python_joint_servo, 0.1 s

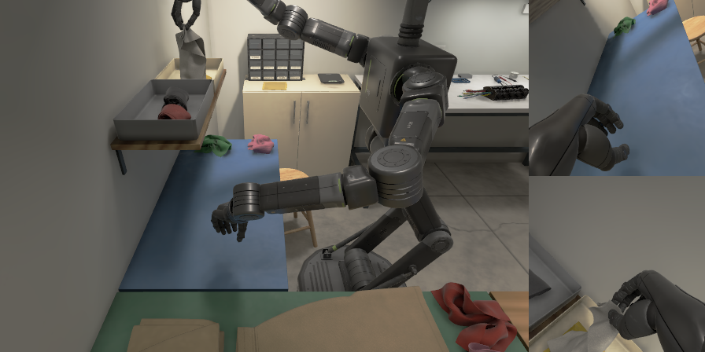R joints 106 19 -57 42 69 -75 6, 688 -167 1357, 22 12 -97, 93 28 25, 1, tips 17 43 121, 21 59 125, 4 58 125, -13 55 122, -27 57 110. L joints 69 62 -86 73 123 -52 -67, 505 364 913, 2 -4 -100, -50 86 -5, 25, tips 15 -27 124, 21 -66 126, 4 -67 125, -13 -67 122, -27 -69 109. Torso joints 370. Base. Camera 430 1033 1538, -1 -84 -55, -100 1 0
right.servo_j([1.845, 0.323, -0.989, 0.741, 1.198, -1.308, 0.101])
right.gripper.move(0.001)
right.move_thumb(0.017, 0.043, 0.121)
right.move_index(0.021, 0.059, 0.125)
right.move_middle(0.004, 0.058, 0.125)
right.move_ring(-0.013, 0.055, 0.122)
right.move_little(-0.027, 0.057, 0.110)
left.servo_j([1.211, 1.086, -1.498, 1.271, 2.143, -0.900, -1.174])
left.gripper.move(0.025)
left.move_thumb(0.015, -0.027, 0.124)
left.move_index(0.021, -0.066, 0.126)
left.move_middle(0.004, -0.067, 0.125)
left.move_ring(-0.013, -0.067, 0.122)
left.move_little(-0.027, -0.069, 0.109)
torso.move(0.370)
base.move(0.000, 0.000, 0.000)

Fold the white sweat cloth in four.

right.servo_j([1.835, 0.347, -0.963, 0.700, 1.225, -1.313, 0.042])
right.gripper.move(0.000)
right.move_thumb(0.017, 0.049, 0.119)
right.move_index(0.021, 0.053, 0.123)
right.move_middle(0.004, 0.056, 0.123)
left.servo_j([1.210, 1.086, -1.498, 1.270, 2.144, -0.901, -1.175])
left.move_thumb(0.015, -0.028, 0.124)
left.move_middle(0.004, -0.066, 0.125)
left.move_little(-0.027, -0.068, 0.109)
